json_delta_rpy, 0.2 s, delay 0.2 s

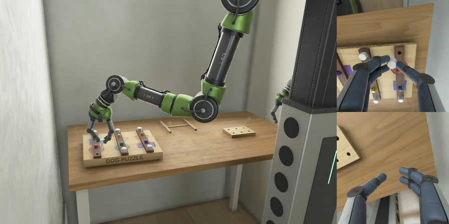R 374 -275 103, 0 0 -100, -29 -96 0, 27, tips 0 -22 145, 12 21 146, -12 22 146. L 326 643 111, 1 0 -100, 17 99 0, 12, tips 0 15 144, 12 -14 147, -12 -13 147. Base. Camera -714 706 563, 90 -30 -31, -30 -95 4

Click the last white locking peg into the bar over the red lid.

{"left": {"position": {"x": 0.5, "y": 0.6, "z": -3.9}, "grip": 0.00}}
